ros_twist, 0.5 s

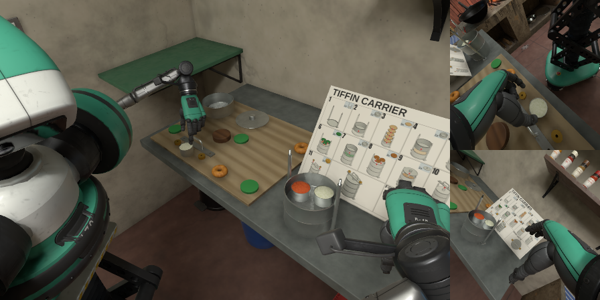R 651 38 278, 8 38 -92, 20 90 39, 96, tips 15 -12 123, 21 106 124, 4 106 125, -13 107 122, -28 104 102. L 144 552 104, -25 -4 -97, -55 83 11, 46, tips 15 -5 124, 15 -88 126, 6 -43 74, -10 -40 66, -21 -39 60. Base. Camera 483 -313 706, -19 78 -60, 98 16 -10

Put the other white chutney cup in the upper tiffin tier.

right_twist: {linear: {x: 0.000, y: 0.000, z: 0.000}, angular: {x: 0.00, y: 0.00, z: 0.00}}
right_gripper: {position: 0.096}
right_thumb: {thumb_x: 0.000, thumb_y: 0.000, thumb_z: 0.000}
right_index: {index_x: 0.000, index_y: 0.000, index_z: 0.000}
right_middle: {middle_x: 0.000, middle_y: 0.000, middle_z: 0.000}
right_ring: {ring_x: 0.000, ring_y: 0.000, ring_z: 0.000}
right_little: {little_x: 0.000, little_y: 0.000, little_z: 0.000}
left_twist: {linear: {x: -0.018, y: 0.013, z: -0.030}, angular: {x: -0.02, y: 0.02, z: 0.05}}
left_gripper: {position: 0.045}
left_thumb: {thumb_x: 0.000, thumb_y: 0.000, thumb_z: 0.000}
left_index: {index_x: 0.000, index_y: 0.000, index_z: 0.000}
left_middle: {middle_x: 0.000, middle_y: 0.000, middle_z: 0.000}
left_ring: {ring_x: 0.000, ring_y: 0.000, ring_z: 0.000}
left_little: {little_x: 0.000, little_y: 0.000, little_z: 0.000}
cmd_vel: {linear: {x: 0.000, y: 0.000}, angular: {z: 0.000}}
